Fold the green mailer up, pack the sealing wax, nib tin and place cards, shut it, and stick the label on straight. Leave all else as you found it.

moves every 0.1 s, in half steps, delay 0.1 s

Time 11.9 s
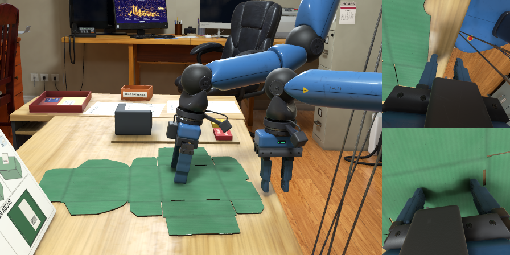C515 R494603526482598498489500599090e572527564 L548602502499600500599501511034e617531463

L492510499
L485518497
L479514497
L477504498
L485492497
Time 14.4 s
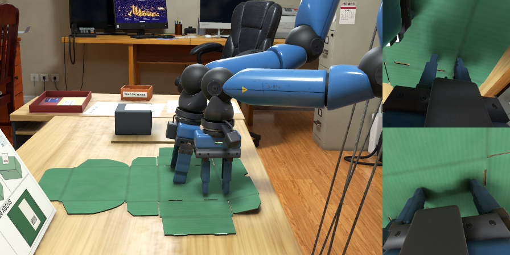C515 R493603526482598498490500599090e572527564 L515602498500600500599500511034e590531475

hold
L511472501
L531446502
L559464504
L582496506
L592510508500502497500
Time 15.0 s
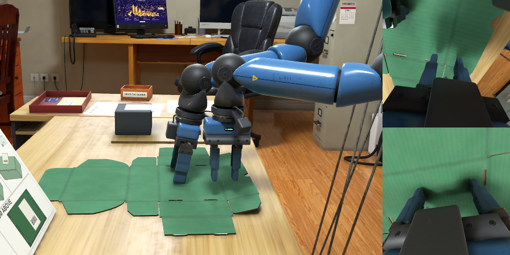C515 R493603526482598498490500599090e572527564 L522594499499600500599501511034e598532472

L589514508
L573530505502502499500
L552546502
L525542502
L506526500
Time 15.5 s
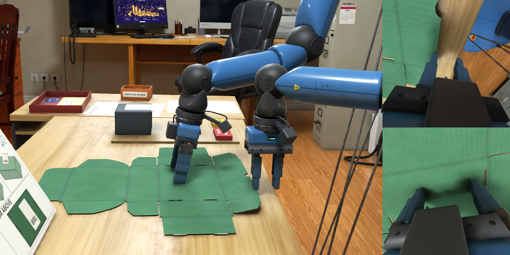C515 R493603526482598498490500599090e572527564 L544601500500600500600500509034e615531465

L490506501
L483492499
L480484499
L483480499
L486478499
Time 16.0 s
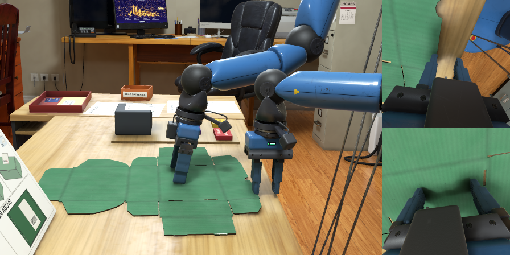C515 R493603526482598498490500599090e572527564 L543602500500600500600500509034e614531466

L486476499
L483472499
L477472498
L473476497
L470480496
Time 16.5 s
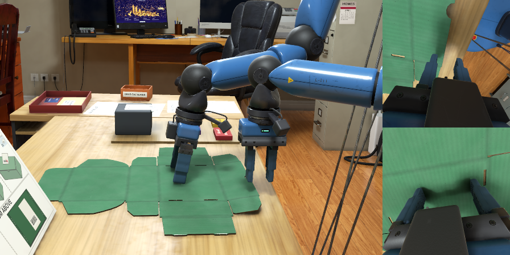C515 R493603526482598498490500599090e572527564 L538594500500600500600500509034e611531467

L452482497
L432486495
L431498494
L437510494
L448520495
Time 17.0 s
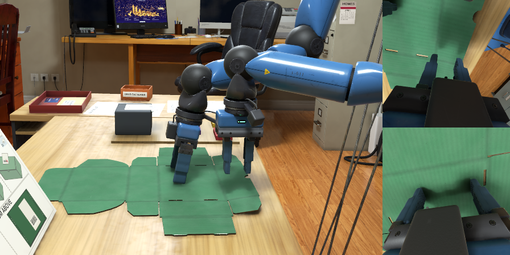C515 R493603526482598498490500599090e572527564 L525591498500600501600500509034e600532472

L456528495
L466532498498500501500
L475532498
L487532498
L494528500
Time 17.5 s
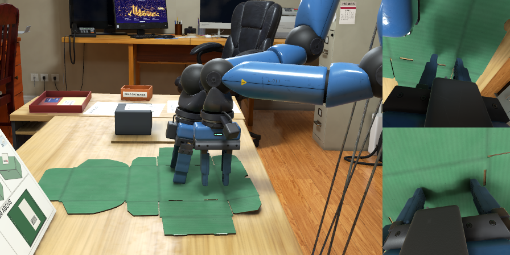C515 R493603526482598498490500599090e572527564 L514598498500600500600500509034e590531475

L497518500
hold
hold
hold
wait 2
L500502500
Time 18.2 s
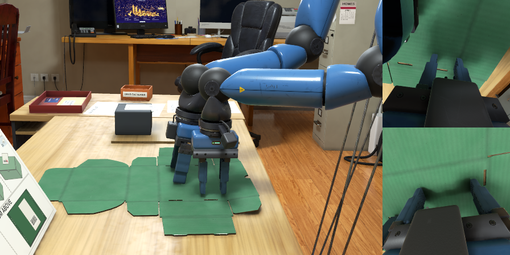C515 R493603526482598498490500599090e572527564 L514602497500600500600500509034e589530475

hold
hold
hold
R508524503 L508482501
R510526505 L525464502
R510528505 L552468505
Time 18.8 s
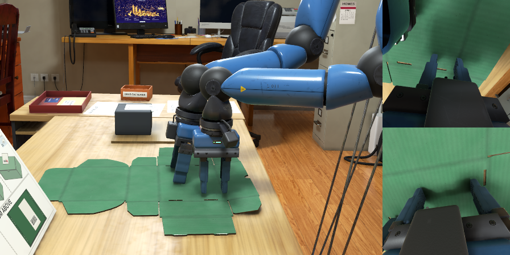C515 R493603526482598498490500599090e572527564 L515600498500600500600500509034e591531474

L579482509
L593494510
L594500508
L586506508
L572512507
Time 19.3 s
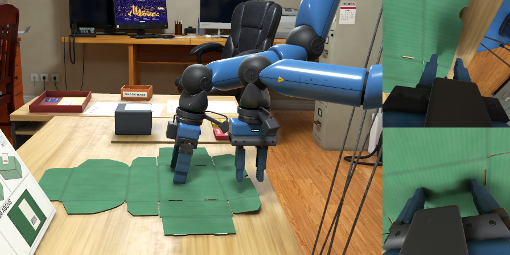C515 R493603526481598498490500599090e572527564 L536595500499600500600501509034e609532468

L541526504
L511540501
L497538500
L492528499
L493514498
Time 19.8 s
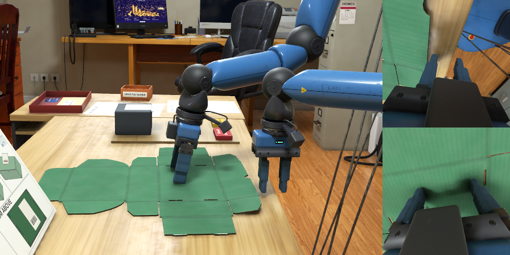C515 R493603526481598498490500599090e572527564 L547602501500600500600501509034e616531464

hold
hold
L489502499
L477500498
L479492497
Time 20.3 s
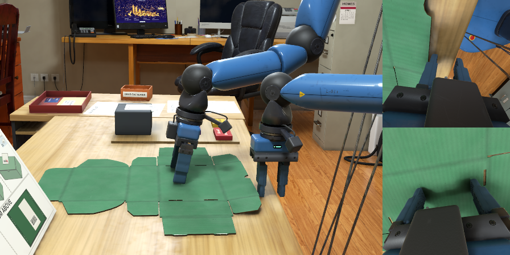C515 R493603526481598498490500599090e572527564 L546604500500600500600500509034e615531464

L483482499
L480476499
L475474498
L469472498
L463472497
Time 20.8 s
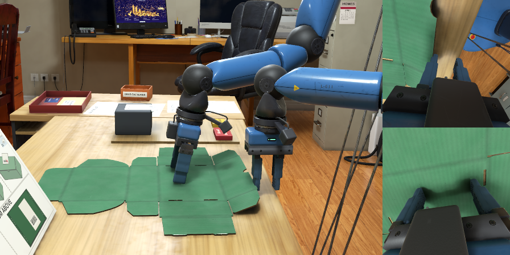C515 R493603526481598498490500599090e572527564 L543599500501600500600499509033e613531466

L458472497
L451474498
L438480495
L425488496
L424502494
